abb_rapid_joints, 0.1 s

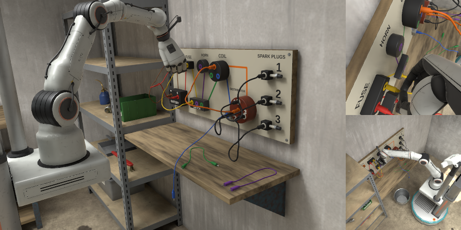R joints -27 30 67 -30 73 114, 761 337 1123, 45 60 -66, 6 -76 -65, 0, tips 25 57 154, 27 71 155, 9 62 98, -14 57 88, -30 57 79. Torso joints 513. Base. Camera -118 -1049 1315, 49 83 -26, 85 -52 -7
MoveAbsJ [-27.1,29.6,67.3,-30.4,72.6,114.2], vmax, fine, tool0;
g_MoveTo 0.0;
Set_thumb [25.2,57.2,153.5];
Set_index [27.2,71.5,155.0];
Set_middle [9.1,62.2,98.2];
Set_ring [-13.8,57.2,87.9];
Set_little [-29.7,56.9,78.8];
Set_torso [512.6];
Set_base [0.0,0.0,0.0];

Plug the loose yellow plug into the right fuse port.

MoveAbsJ [-27.1,29.5,67.3,-30.4,72.7,114.1], vmax, fine, tool0;
g_MoveTo 0.6;
Set_thumb [28.6,80.9,139.0];
Set_index [31.8,51.0,139.9];
Set_middle [9.1,62.2,94.3];
Set_ring [-13.8,58.2,83.9];
Set_little [-29.7,57.8,75.9];
Set_base [0.2,0.0,0.0];
